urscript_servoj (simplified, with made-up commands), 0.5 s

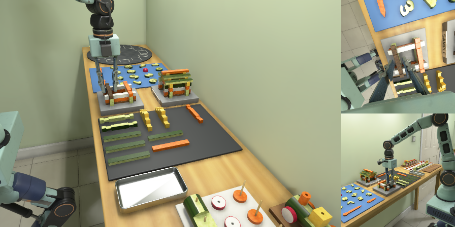R joints -12 11 13 112 -3 58 -64, 408 165 80, 0 -1 -100, 100 1 0, 29. Torso joints 255. Base. Camera 342 -629 448, 32 79 -53, 94 -35 5
servoj([-0.2097, 0.1851, 0.2319, 1.9547, -0.0608, 1.0066, -1.1135])
rq_move(201)
set_torso([0.255])
set_base([0.000, 0.000, 0.0000])

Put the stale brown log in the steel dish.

rq_move(236)
set_base([0.000, 0.000, -0.0001])
